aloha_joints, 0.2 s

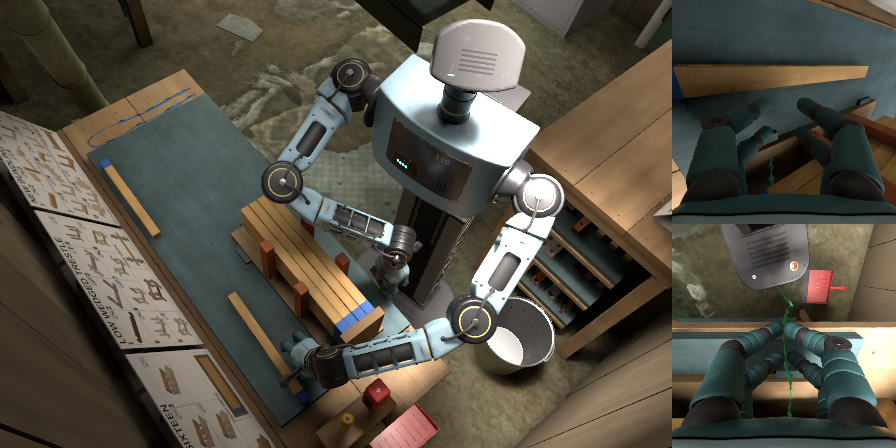R joints 71 5 -114 111 62 -75 37, 232 42 65, -1 0 -100, 22 98 0, 0, tips 18 -7 131, 19 7 130, -19 11 130, -19 -6 128. L joints 60 12 -77 52 -85 62 -74, 534 -21 79, -9 -54 -84, -18 -82 54, 26, tips 19 21 131, 19 -21 131, -19 -21 131, -19 21 131. Torso joints 831. Base. Camera 829 253 1414, -42 -27 -87, -62 78 5
[1.048, 0.209, -1.351, 0.909, -1.485, 1.084, -1.286, 0.23, 0.019, 0.021, 0.131, 0.019, -0.021, 0.131, -0.019, -0.021, 0.131, -0.019, 0.021, 0.131, 1.237, 0.081, -1.987, 1.937, 1.089, -1.304, 0.640, 0.00, 0.018, -0.007, 0.131, 0.019, 0.007, 0.130, -0.019, 0.011, 0.130, -0.019, -0.006, 0.128, 0.831, 0.000, 0.000, 0.000]

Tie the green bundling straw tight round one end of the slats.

[1.048, 0.209, -1.351, 0.909, -1.485, 1.084, -1.287, 0.23, 0.019, 0.021, 0.132, 0.019, -0.021, 0.131, -0.019, -0.021, 0.131, -0.019, 0.021, 0.131, 1.266, 0.134, -1.975, 1.877, 1.126, -1.266, 0.525, 0.00, 0.019, -0.007, 0.130, 0.019, 0.006, 0.130, -0.019, -0.003, 0.124, -0.019, 0.005, 0.123, 0.831, 0.000, 0.000, 0.000]
